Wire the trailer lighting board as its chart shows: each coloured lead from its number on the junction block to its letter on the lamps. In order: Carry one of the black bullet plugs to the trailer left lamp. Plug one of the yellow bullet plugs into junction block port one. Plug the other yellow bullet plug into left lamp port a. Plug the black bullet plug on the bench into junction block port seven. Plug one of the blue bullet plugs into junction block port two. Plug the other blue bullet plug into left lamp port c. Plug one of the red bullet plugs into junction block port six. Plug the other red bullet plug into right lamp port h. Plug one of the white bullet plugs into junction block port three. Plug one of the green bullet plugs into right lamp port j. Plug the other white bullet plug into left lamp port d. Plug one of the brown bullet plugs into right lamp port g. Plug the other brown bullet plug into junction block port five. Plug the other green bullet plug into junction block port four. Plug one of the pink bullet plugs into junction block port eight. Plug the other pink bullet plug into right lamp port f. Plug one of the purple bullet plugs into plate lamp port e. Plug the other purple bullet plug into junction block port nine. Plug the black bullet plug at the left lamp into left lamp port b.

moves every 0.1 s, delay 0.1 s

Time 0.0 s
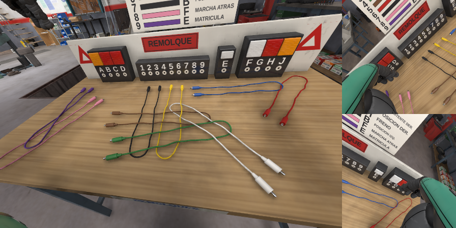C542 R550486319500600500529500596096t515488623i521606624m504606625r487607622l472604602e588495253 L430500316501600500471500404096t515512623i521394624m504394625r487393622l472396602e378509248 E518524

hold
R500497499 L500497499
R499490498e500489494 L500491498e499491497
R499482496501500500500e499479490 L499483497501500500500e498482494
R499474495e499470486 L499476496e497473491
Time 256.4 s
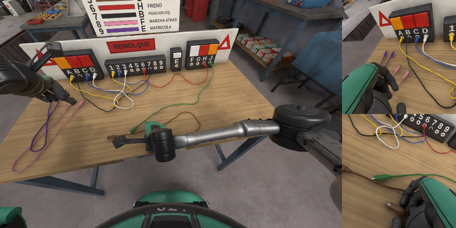C552 R477614304474597497487500599013t518527606i517567608m506544574r490540566l478539560e578565291 L413577328517597520577500436013t517473607i517434608m506456574r490460566l479461560e373532233 E500546

hold
Rt500503500i501497500
R500501500t500505500i501495500
hold
Ri500495500
Ri500495500
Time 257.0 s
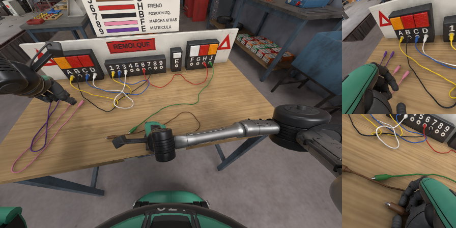C552 R477614304474597497487500599008t518530606i518563608m506544575r490540566l478539560e578565291 L413577328517597520577500436013t517473607i517434608m506456574r490460566l479461560e373532233 E500546

Rt499502500i500495500
Rt500502500i501495500
Rt500503500i501495500
Rt500503499i500497498m500500499
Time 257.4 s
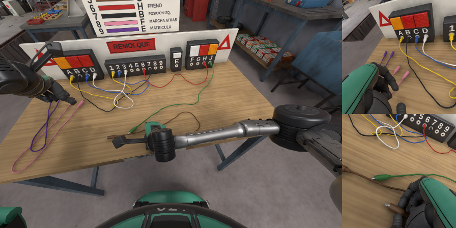C552 R477614304474597497487499599003t518532606i519558608m506544575r490540566l478539560e578565291 L413577328517597520577500436013t517473607i517434608m506456574r490460566l479461560e373532233 E500546

Rt501511494i502490493m500500497r500500497l501500498
Rt502519489i504483488l501500497
R501498500m500500497r500500497
R501495500t502514493i503486492m500500497r500500497l501500497
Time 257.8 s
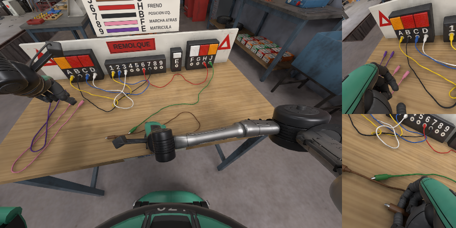C552 R477615304474597497487500599000t518535605i519556607m506544572r490540564l479539558e578565291 L413577328517597520577500436013t517473607i517434608m506456574r490460566l479461560e373532233 E500546

R501491500t501510496i502490495m500500497r500500497
R502488500t501508497i502491496m500500497l501500498
R503484500m500500497r500500497l500500498
R503480500m500500497l500500498
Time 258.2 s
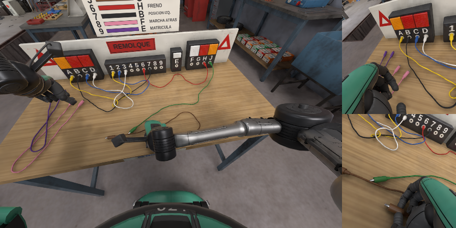C552 R477612304474597497487499599000t518535605i519556608m506544569r490540561l479539555e579564292 L413577328517597520577500436013t517473607i517434608m506456574r490460566l479461560e373532233 E500546

R503477500
R503478500m500500497r500501498l500501498
R502486501
hold
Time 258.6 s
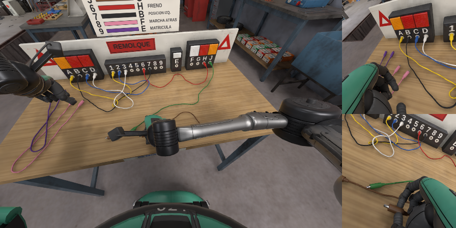C552 R479603305474597497488499599001t518535606i520557608m506544565r490540558l479540553e580560293 L413577328517597520577500436013t517473607i517434608m506456574r490460566l479461560e373532233 E500546

R500499500m500501498r500501499l500501499
hold
hold
Rr499501499l500501499 B502500501
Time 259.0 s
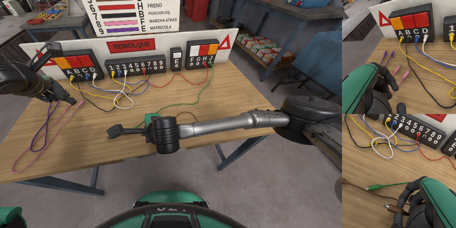C552 R479602305474597497488500599001t518535606i520557608m506545562r490542557l478541551e580560293 L413577328517597520577500436013t517473607i517434608m506456574r490460566l479461560e373532233 E500546

B508499506
B516497513
B525496520
R501501503499500500500 B532495525
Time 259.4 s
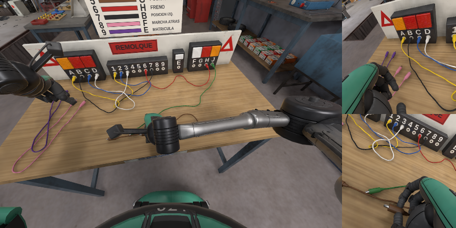C552 R479602305474597498488499599001t518535606i520557608m506545562r490542556l478542551e580560292 L413577328517596520577500436013t517473607i517434608m506456574r490460566l479461560e373532234 E500546

B538494529
B541493532
B542494533
B540494531
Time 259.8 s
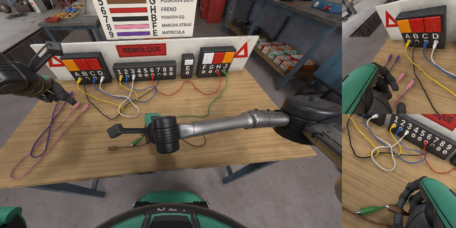C552 R479602305474597497488500599001t518535606i520557608m506545562r490542556l478542551e580560290 L413577328517597520577500436013t517473607i517434608m506456574r490460566l479461560e372532233 E500546

B536495528
Rt502509496i500490494r500501500 B531495524
B523496519
B515497512
